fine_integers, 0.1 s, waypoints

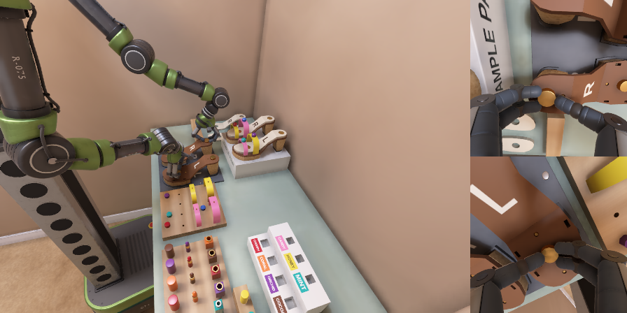R 327 -71 840, 0 0 -100, -63 -77 0, 13, tips 0 -14 126, 12 17 131, -12 17 131. L 503 27 893, 1 0 -100, -97 25 -1, 16, tips 0 16 128, 12 -18 131, -12 -17 130. Base. Camera 188 -795 1539, 39 66 -64, 88 -47 5
32674,-7092,84019,29574,-10529,47,1318,0,-1370,12582,1152,1652,13070,-1151,1665,13085,50303,2735,89348,-19200,24798,-115,1643,0,1640,12759,1151,-1772,13080,-1151,-1656,13028,0,0,0

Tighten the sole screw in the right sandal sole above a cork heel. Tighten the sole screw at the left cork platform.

32655,-7093,83830,30127,-8744,-33,1690,0,-1566,12517,1152,1939,13066,-1151,1936,13080,50254,2588,89505,-20779,23512,-29,1837,0,1777,12743,1151,-1903,13061,-1152,-1813,13018,0,-13,1
